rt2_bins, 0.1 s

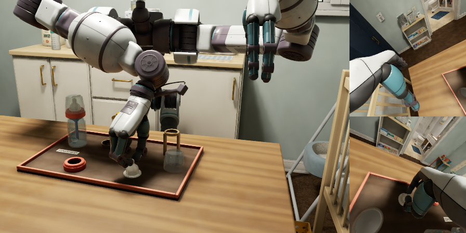R 840 109 36, 1 1 -100, 87 -50 0, 0, tips 24 42 133, 28 69 135, 9 54 89. L 861 391 304, 0 0 -100, -100 0 0, 119, tips 22 14 152, 30 -130 154, 6 -130 154. Camera 1589 299 436, -94 -10 -33, -11 99 2

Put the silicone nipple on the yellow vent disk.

0 127 128 136 128 128 130 255 128 128 128 128 128 128 128 128 127 128 128 128 128 128 128 0 128 128 128 128 128 128 128 128 128
